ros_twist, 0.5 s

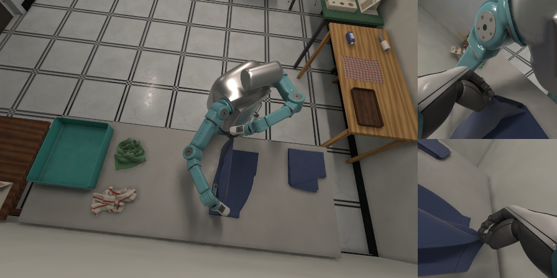R 527 -558 965, 0 -1 -100, 96 29 0, 0, tips 17 44 122, 28 54 124, 4 58 124. L 235 -250 1105, -1 0 -100, 64 77 0, 0, tips 13 -44 121, 21 -53 124, 5 -56 125. Base. Camera 481 -713 2195, -27 28 -92, 61 79 6

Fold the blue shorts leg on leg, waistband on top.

right_twist: {linear: {x: -0.012, y: -0.013, z: 0.003}, angular: {x: 0.00, y: 0.00, z: 0.00}}
right_gripper: {position: 0.000}
right_thumb: {thumb_x: 0.000, thumb_y: 0.000, thumb_z: 0.000}
right_index: {index_x: 0.000, index_y: 0.000, index_z: 0.000}
right_middle: {middle_x: 0.000, middle_y: 0.000, middle_z: 0.000}
left_twist: {linear: {x: -0.024, y: -0.025, z: -0.001}, angular: {x: -0.11, y: 0.09, z: 0.00}}
left_gripper: {position: 0.000}
left_thumb: {thumb_x: 0.000, thumb_y: 0.000, thumb_z: 0.000}
left_index: {index_x: 0.000, index_y: 0.000, index_z: 0.000}
left_middle: {middle_x: 0.000, middle_y: 0.000, middle_z: 0.000}
cmd_vel: {linear: {x: 0.000, y: 0.000}, angular: {z: 0.000}}
